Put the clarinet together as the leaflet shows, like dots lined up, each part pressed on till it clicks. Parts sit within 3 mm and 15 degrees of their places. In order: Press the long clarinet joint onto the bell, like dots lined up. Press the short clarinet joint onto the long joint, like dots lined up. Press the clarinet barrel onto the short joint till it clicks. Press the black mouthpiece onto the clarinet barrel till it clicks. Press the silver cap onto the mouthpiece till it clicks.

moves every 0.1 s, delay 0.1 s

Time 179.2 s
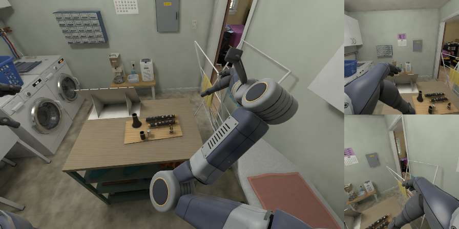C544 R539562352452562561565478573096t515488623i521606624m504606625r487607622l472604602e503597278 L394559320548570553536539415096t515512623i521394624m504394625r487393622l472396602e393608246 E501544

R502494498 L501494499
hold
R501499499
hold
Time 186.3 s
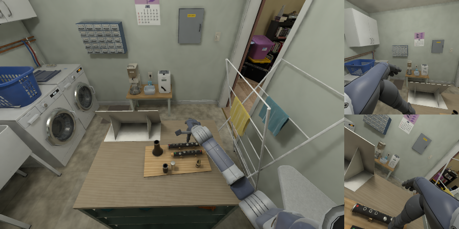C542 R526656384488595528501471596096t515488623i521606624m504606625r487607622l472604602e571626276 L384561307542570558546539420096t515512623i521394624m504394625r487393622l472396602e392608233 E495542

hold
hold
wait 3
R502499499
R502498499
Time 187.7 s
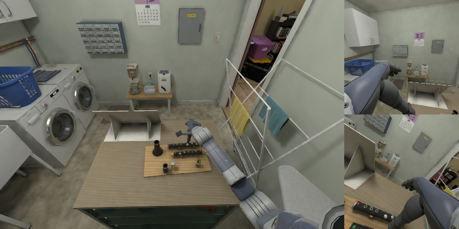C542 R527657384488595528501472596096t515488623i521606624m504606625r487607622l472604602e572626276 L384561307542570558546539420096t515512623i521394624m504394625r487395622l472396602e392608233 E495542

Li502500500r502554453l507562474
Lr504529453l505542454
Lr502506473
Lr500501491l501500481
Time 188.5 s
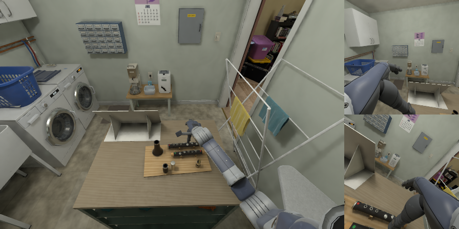C542 R527657384488595528501472596096t515490624i521603625m504604625r488605622l472603603e572626276 L385561307542570558546539420096t515511624i524398625m506396625r490460567l479461560e392608233 E495542

R502505499t500512500i500489500m500488500r500488500l501490504 L525524514499496497500t500495500i500504500m500505500
R502506500t500512500i500489500m500488500r500488500l501492503 L529529517499494496500t500498500
R501507500500500499500t500507500i500496500m500493500r500493500l500491502 L532533519498494496500t500492501i500504500m500503500l500500499
R501507500t500514500i500494500m500497500r500494500 L533534519498494496500t500497500i500501500m500503500l500501500
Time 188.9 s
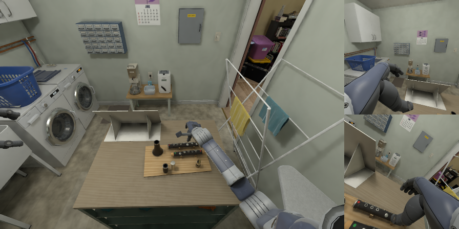C542 R527659384488596527501473596066t515506624i521587626m504588625r488588622l473591609e572626276 L394572313541569560553536423078t515500624i524409626m506406625r490460566l479460560e401618235 E495542

R501508500500499499500t500501500i500498500m500498500r500498500l500499500 L533534519499494496500t500492500i500503500m500504500
R501510500500499499500t501511499i500494499m500496499r500497500l500499500 L533534519499494496500t500502500i500498500m500501500
R500510500500499499500t502529493i500483498m500489498 L533534519498494496500t500503500
R501511501500499499500t500503500i500498500m500499500 L532533519498494496500
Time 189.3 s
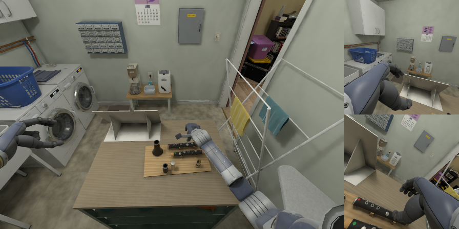C542 R527663384489596527499473596053t515514624i521582625m504583625r488583622l472586610e571626276 L408587323540568562561530427068t515493625i524411626m506410625r490460566l479461560e419629237 E495542

R501512501500499498500t499489501i500504501m500501501 L532534519498494496500
R500513501 L532535519498493496500
R500513501500499499500 L531534519498493496500
R501513501499499498500 L531534519499494496500
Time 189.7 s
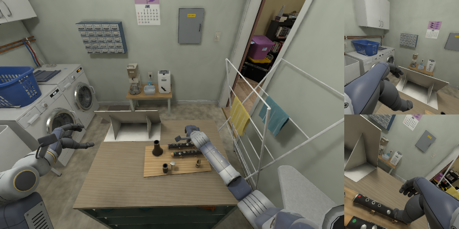C542 R527669385491596526497474596049t515516624i521580626m504581625r488582622l472584610e570626277 L422602332539567563570524432073t515497625i524409626m506409625r490460566l479461560e439635234 E495542

R500514501 L531535519499494496500
R500513501500499498500t500499500 L531535519498493496500
R500513500 L531534519498493496500
R499513500500499499500 L531534519499494496500
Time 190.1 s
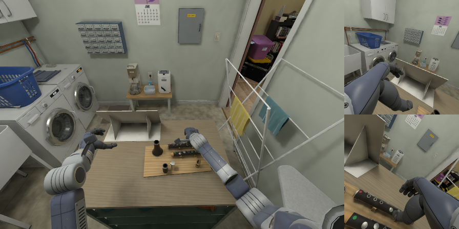C542 R527675386493597525495475597052t515513624i521580626m504581625r488582622l472584610e569626278 L435617341537566565577517439073t515497625i524409626m506409625r490460566l479461560e452635229 E495542

R499513500500499498500 L531534519499494496500
R500512501 L531534519498494496500
R500511501499500499500 L530534519498493495500
R500509500499499499500 L530535519498493495500e467499524
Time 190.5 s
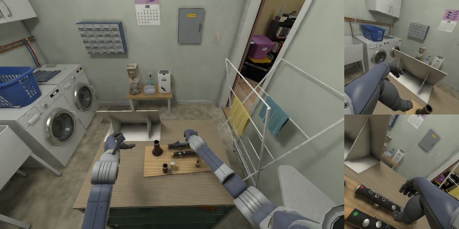C542 R527681386495597525494475597052t515513624i521580626m504581625r488582622l472584610e567625279 L450632350535565567583511445073t515497625i524409626m506409625r490460566l479461560e450635229 E495542

R500508500500499499500 L530535520499494495500
R500507500 L528535520499494496500
R500507500500500499500 L528535519499494496500
R500505500 L524536519499495496500
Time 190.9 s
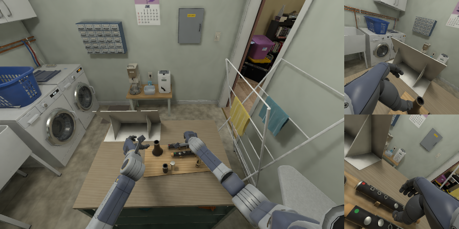C542 R527685387496597524492476597052t515513624i521580626m504581625r488582622l472584610e566625281 L463648359533565568588504453073t515497625i524409626m506409625r490460566l479461560e437634241 E495542

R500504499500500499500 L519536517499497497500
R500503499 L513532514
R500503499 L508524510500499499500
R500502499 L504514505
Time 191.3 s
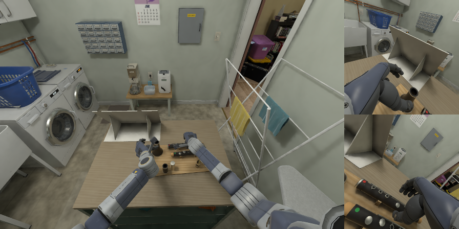C542 R527688387497597524492476597052t515513624i521580626m504581625r488582622l472584610e565624281 L471664367532564569591501458073t515497625i524409626m506409625r490460566l479461560e435631255 E495542

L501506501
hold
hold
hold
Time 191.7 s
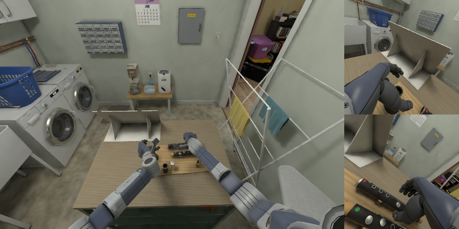C542 R527689387497597524492476597052t515513624i521580626m504581625r488582622l472584610e565624282 L473668369532564570591500458073t515497625i524409626m506409625r490460566l479461560e436630258 E495542

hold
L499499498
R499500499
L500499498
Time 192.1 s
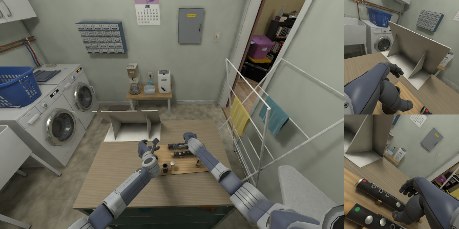C542 R527689387497597524492476597052t515513624i521580626m504581625r488582622l472584610e565624282 L472668369532564570591500458073t515497625i524409626m506409625r490460566l479461560e435630258 E495542

hold
hold
L495499491e497502493
L490500483
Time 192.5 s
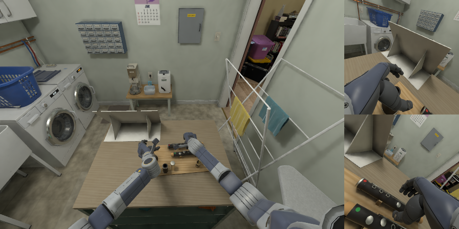C542 R527689387497597524492476597052t515513624i521580626m504581625r488582622l472584610e565624282 L472668368532564570591500458073t515497625i524409626m506409625r490460566l479461560e435630258 E495542

L485500475
L484500472500500500500
L486500476
L490500483
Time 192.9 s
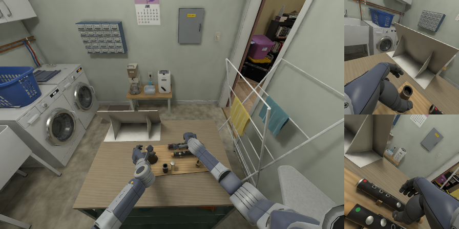C542 R527689387497597524492476597052t515513624i521580626m504581625r488582622l472584610e565624282 L466668358532564569591500458073t515497625i524409626m506409625r490460566l479461560e438634244 E495542

L495500491
hold
R500499499
hold
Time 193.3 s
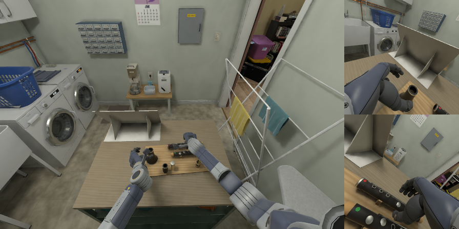C542 R527689387497597524492476597052t515513624i521580626m504581625r488582622l472584610e565624282 L464668355532564570591500458073t515497625i524409626m506409625r490460566l479461560e442635236 E495542

hold
R500501501497499499500t500504500i500495500m500496500r500496500l500498500 L502508503t500497500i500504500m501504500
R500505503494499499500t500505500m500495500r500495500l500497500 L505518509t500496500m501505500
R499511506493499499500t500505500i500494499m500495500r500495500 L507527516i500504500m500505500
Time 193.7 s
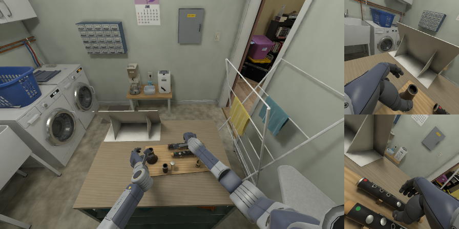C542 R527689388498598521491479597048t515515624i521578626m504579625r488580622l472582610e565623284 L465671357532564570591500458069t515496625i524411626m506411625r490460566l479461560e441635238 E495542

R498518506494499499500t500504500i500494499m500495500r500495500l500497499 L508531520t500496500i500505500m500505500
R499517505t500504500i500494500m500495500r500495500 L508525518m500505500
R500514502499500500500t500504500m500495500r500495500l500496500 L506516513t500497500i500505500m500505500
R500507498t500504500i500496500m500495500r500495500l500494500 L504507505t500496500i500505500m500505500
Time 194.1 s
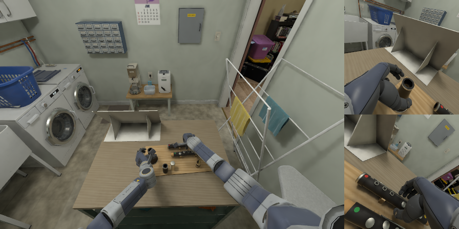C542 R527697389499599514490486599036t515520624i521570625m504572625r488573622l473579609e561618290 L469682364532564570591500458059t515492625i524417626m506418625r490460566l479461560e436632252 E495542

Rt500504500i500495500m500495500r500495500l500494500 Lt500496500i500505500m500505500
Rt500504500i500495500m500495500r500495500l500495500 Lt500496500i500505500m500505500
Rt500504500i500499500m500495500r500495500l500495500 L499499499t500496500i500505500m500505500
Rt500504500i500501500m500499500r500495500l500495500 Lt500496500i500505500m500505500
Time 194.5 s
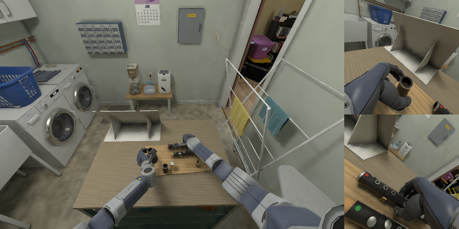C542 R526698390499599514490486599027t515524624i521567626m504567626r488567622l472572609e559618292 L469683365532564570591500458048t515487625i524423626m506424625r490460566l479461560e436631256 E495542

R500500499t500502499i500497499m500499499r500494500l500492500 Lt500496500i500506500m500505500
Rt501509498i500493499m500497499r500498499l500493500 Lt500495500i500506500m500505500
Rt501516495i500489497m500495498r500497499 Lt500495500i500506500m500505500
Rt502519495m500495498r500496499l500499500 Lt500495500i500506500m500505500
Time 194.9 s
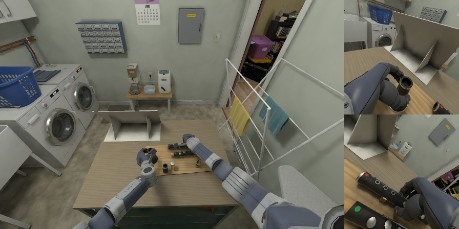C542 R526698390499599514490486599025t515525624i521565625m504565625r487565622l472564609e559618292 L469683365532564570591500458037t515482625i524431626m506430625r490460566l479461560e436631256 E495542

Ri499490497m500495498r500497499l501499500 Lt500495500i500506500m500501500
R501497498t502524493i499488496m500494498r500496499l501498500 Lt500494499i499503499m500503499
R501490498t504539483i499479492m500489496r501494498e507499501 L501499499500499500500t501480495i498508497m499509496r500499498l500499498
R500480498t507550472i499472488m501485494r501492497l500496499 Lt503468490i498514495m499515494r500500497l501500497
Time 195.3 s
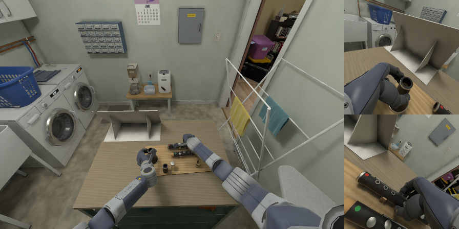C542 R527698390499599513490487599023t515526624i521565625m504565625r487564622l473564609e560618292 L469683365532564570591500458033t515480625i524434626m506432626r490460566l479461560e436631255 E495542

R498471498500500502500t507550471i499471487r501491497 L500499498500499500500t503467489i498515495m499516494r500500497l501500497
R496466496500499504500t506550470i499469486m501484493r501493497 Lt503466488i498517494m500518493r500500497l501500497
R492465493499499509500i500467485 Lt503468489m500517493r500500497
R488467490498499513500t503549471l500499500 Lt503470490i498516495m499517494r500500497l500500498
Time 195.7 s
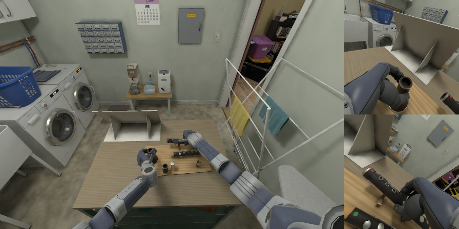C542 R525686389494599513490486599021t519529624i520566626m504564625r488562621l473560608e566619289 L469683365531565570591500459030t515478624i524434625m507432625r491460562l479461556e436631256 E495542

R486471488498498515500r500495498 L499497498500504500500t502473492i498514496m499514495r500500497l500500498
R485474487498498517500 L499496497500509500500t502476494i498512497m499513496l500500498e492501491
R485474487498498517500 L498496496501513500500t502479495i499511497m500511496r499499497l500499498
R485475486498498517500 L498497495501515500500t501482496i499510498m500510497
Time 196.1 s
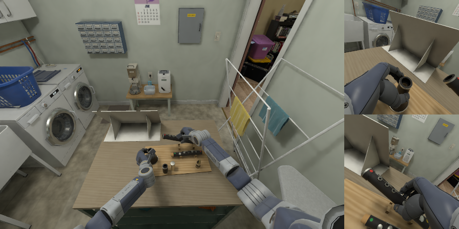C542 R518674384471595510491487599021t519528624i521566626m504564625r487562621l473560609e571622283 L469683365537565567587500451030t515478624i524434626m506432626r491460559l479461553e435631253 E495542

R485475486498498517500t502549471l501498500e507503492 L499498494500517500500t501484496i499508498m500509497l500499499
R485476487498499517500e506502493 L499498494500518500500t501484497i499507498r500499499l500499499
R485476487498499517500 L499498495500519500500t501485497
R485476487498498517500 L499497495500519499500t502482496i499508497r500498499l500499499
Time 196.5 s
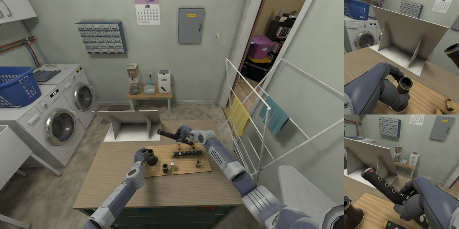C542 R511663378448585506492488599021t518528624i521566626m504564625r487562621l473559609e574624279 L469682362553565555572500431031t515479624i524434626m507432626r490459557l478459552e432632246 E495542

R485476487498498517500t501549471 L499497495501518499500t502480495i499509497m499510496
R485476487498498518500 L499499495501518500500t502478495m499511496
R484477486498498518500 L499500494500519500500t502475493i498511497m499512495
R485477487498498517500 L498499494499519500500t503473493i498512497m500513495
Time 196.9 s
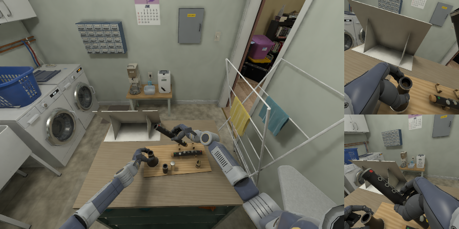C542 R503653373427568502492489599021t518528624i521566626m504564625r487562621l473560609e574626275 L470682360566564539550501414031t515479624i524435625m506432625r490458556l478458551e419627249 E495542

R486478488498498516500 L499499495499518500500
R487481489498498514500 L500499495500518500500
R491485490499499511500t500549471l501497499 L501499495500518500500t503475493i498511496
R494489493499499507500 L501498495500518500500t502478494i498510497m499511496
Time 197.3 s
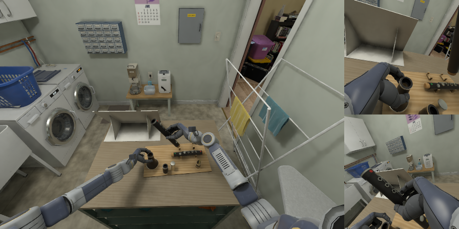C542 R497644368414551498492490599021t517528624i521566626m504564625r487562621l473560609e572628271 L470682357574564519525500403030t515479624i524435626m507433625r490457556l478458551e405614261 E495542

R498494496499500504500 L501498495500519500500t502479495i498509497
L501499495500519500500t502480495m499510496e503485524
L501500496500518500500t502479495
L502500495500518500500
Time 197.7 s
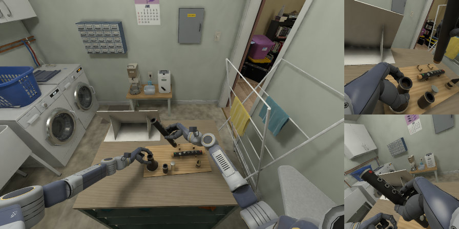C542 R495642367411546498492490599021t516528624i521565626m504564625r487563621l473559609e571629269 L470682355577564497497500400031t515479624i523435625m506433625r490457556l478458551e403605272 E495542

L502499494500518500500t502477494i499510497m500511496
L502499494500518500500i499511497
L502499495500516500500
L502499496500513500500
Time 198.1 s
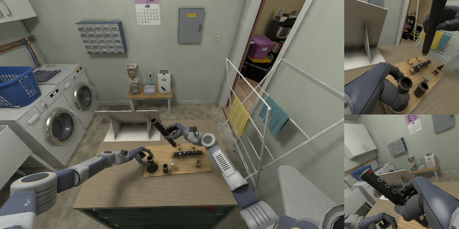C542 R495642367411546498492490599021t516528624i521565626m504564625r487563621l473559609e571629269 L470683352573564477470499404030t515479624i524435625m507432625r490457556l478458551e408602281 E495542

L501500497500509500500
L501502497500506500500
L501501497500503500500
hold
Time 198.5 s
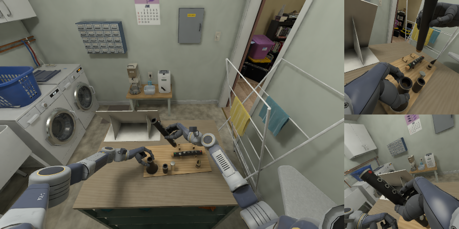C542 R495642367411546498492490599021t516528624i521565626m504564625r487563621l473559609e571629269 L470683351570564468459499409030t515479624i524435625m507432625r490457556l478458551e415602286 E495542

L500499498
Lt502478494i499510497
Lt502484496i499507498m499508497
Lt501494499i499503499m500503499
Rt501549472l501498500 L500499498501499500500t500501500i500499500m500499500
Lt500502500i500498500m500498500
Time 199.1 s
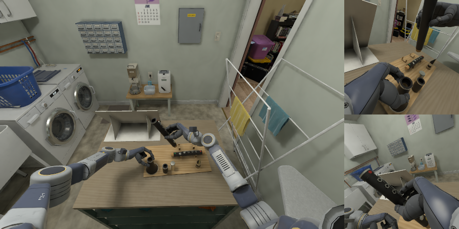C542 R495642367411546498492490599021t516528624i521565626m504564625r487563621l473559609e571629269 L470683351570564468459499409031t515480624i524434625m506432625r490457556l478458551e416603286 E495542

L500499498t500503500i500497500m500497500
Lt500504500i500496500m500496500
L499498499t500510500i500486500m500488500r500500503l500501504
L494492502t500512500i500482500m500484500r500501504l500501503
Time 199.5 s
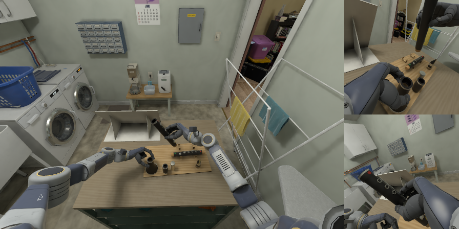C542 R495642367411546498492490599022t515528624i521565626m504565626r487564621l473560609e571629269 L470683351570564469459500409038t515483624i524431625m507429625r490457556l478458551e415603286 E495542

L486485505t500508500r500502507l501502506
L476477508500498500500l500501503
L470473508500495499500r500500503l500500503
L476480501500489498500r500500502l500500502
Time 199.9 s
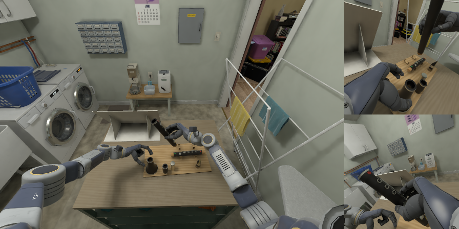C542 R495642367411546497492490599022t514528624i521565626m504565625r487564621l473560609e571629269 L464678354570564470460500408065t515494625i524413625m507413625r490459563l478461557e411599285 E495542

Rr501493498l500496499 L487491492500484496500r500500502
R500498498 L495497487500482496500
L498500487500482496500r500500501l501500501
Rl500498499 L498501487500482496500
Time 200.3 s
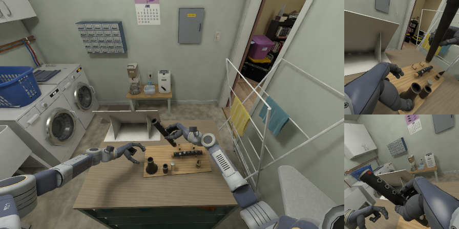C542 R495642367411546497492490599022t515528624i521565626m504564625r487564621l473560609e571629269 L457673353578561485481501402066t515494624i524413625m507413625r490459565l478461558e398598274 E495542

L499501487500482496500
L499501487500482496500
Rl500496499 L499501487500482496500
L498501487501482497500
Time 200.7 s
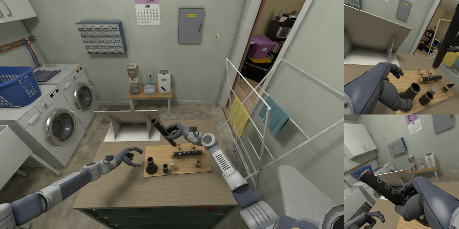C542 R495642367411546497492490599022t514528624i521565626m504565625r487564622l473560609e571629270 L457673349583556508508501400066t515494624i524413625m507413625r490459566l479461559e394604258 E495542

L500502488501482497500
L506505491500483497500
L512509495500486497500
L516510500500491498500
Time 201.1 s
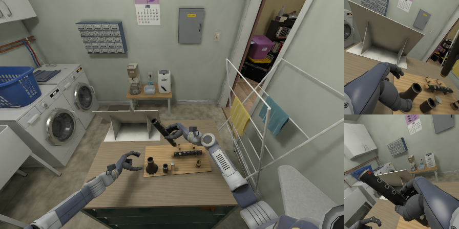C542 R495642367411546497492490599022t514528624i521565626m504564625r487564622l472560609e571629270 L457675345580552530535501406066t515494624i524413625m507413625r490459566l479461559e400616240 E495542

L516510503500496499500
L510506503
L503502500500500500500
hold
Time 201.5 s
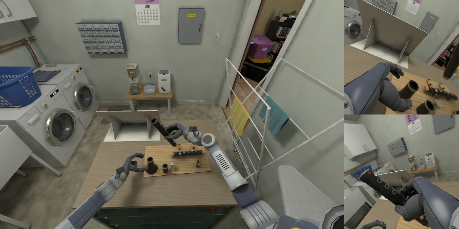C542 R495642367411546497492490599022t514528624i521565626m504564625r487564622l472560609e571629270 L462679347578550537543500410066t515494624i524413625m507413625r490459566l479461559e409624237 E495542

L500499498
hold
hold
L501498499
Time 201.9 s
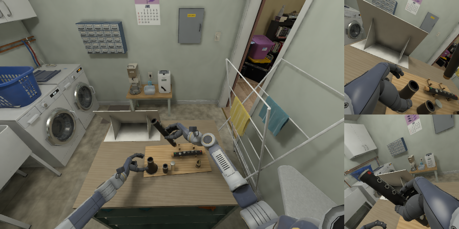C542 R495642367411546498492490599022t514528624i521565626m504564625r487564622l472560609e571629270 L462679347578550537543500410066t515494624i524413625m507413625r490459566l479461559e409624237 E495542

L501498500
hold
hold
hold
L505503500t500495500i500505500m500505500
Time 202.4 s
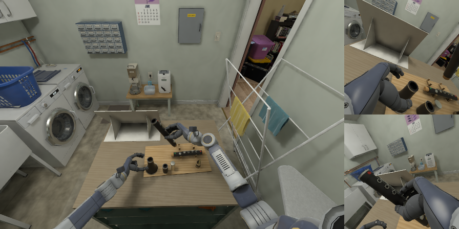C542 R495642367411546498492490599022t514528624i521565626m504564625r487564622l472560609e571629270 L462678347578550537543500410066t515494624i524413625m507413625r490459566l479461559e409623237 E495542

L509507502
L514509504i500505500m500505500
L515509505t500496500i500505500m500505500
L514508505t500496500i500505500m500505500
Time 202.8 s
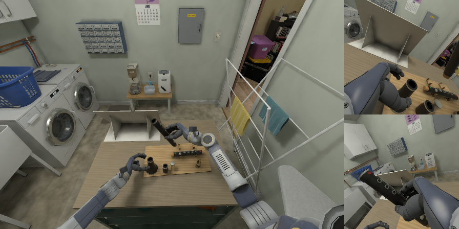C542 R495642367411546498492490599022t514528624i521565626m504564625r487564622l472560609e571629270 L466681348578550537543500410057t515490624i524418625m507418625r490459566l479461559e413626239 E495542

L509506503t500496500i500505500m500505500
L505503500t500496500i500505500m500505500
L502500499t500496500i500505500m500505500
Lt500496500i500505500m500505500
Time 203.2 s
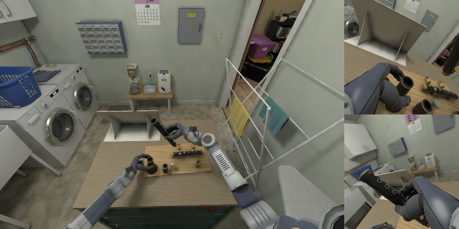C542 R495642367411546498492490599022t514528624i521565626m504564625r487564622l472560609e571629270 L470684350578550537543500410046t515485624i524424626m507424626r490459566l479460559e417628240 E495542

Lt500496500i500505500m500506500
Lt500496500i500505500m500506500
Lt500495500i500506500m500501500
Lt499500500i500506500
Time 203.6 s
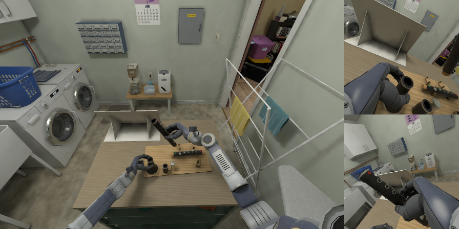C542 R495642367411546498492490599022t514528624i521565626m504564625r487564622l472560609e571629270 L470684350578550537543500410035t515481625i524430626m507430626r490459566l479461559e417628241 E495542

Li500506500
Lt500494499i499502499m500504499
Lt501485497i499504498m499507498r500500498l500500498
Lt502478495i498507497m499510497r500500497
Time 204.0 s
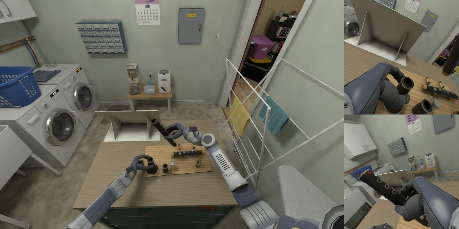C542 R495642367411546498492490599022t514528624i521565626m504564625r487564622l472560609e571629270 L470684350578550537543500410034t515481625i524434626m507430625r490459566l479461559e417628241 E495542

Li499509498l501500497
L499499498i499509498m500510497r500500497
Lr500500497l501499498
Ll500500498
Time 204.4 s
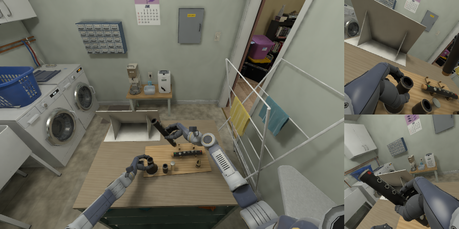C542 R495642367411546498492490599022t514528624i521565626m504564625r487564622l472560609e571629270 L470684350578550537543500410031t515479624i524434625m506432625r490459562l479460556e417628240 E495542

Lr500500497l500500498
hold
Rt503549472i499467484m501484493 Lr500499497l500499498
L500499499500502500500t502472492i498513496m499513495
L500497499500505500500t503468490i498515495m499515494l500499498
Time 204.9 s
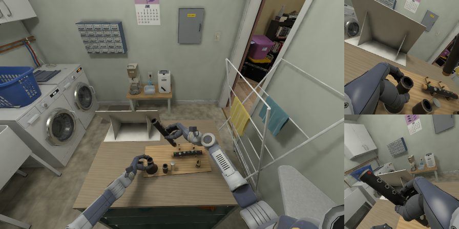C542 R495642367411546498492490599022t515528624i520565626m504564626r487564622l472560609e571629270 L470684350578550537543500410031t515479624i524434625m506432625r490459558l479460553e417628240 E495542

L500496500500509500500t503467490i498516495m499516494r499499499
L500496501500512500500t503468490i498515495r499499499l500499499
L500497501500514500500t503470490m500515494
L500498501500516499500t502473492i498512496m500513495r500499499
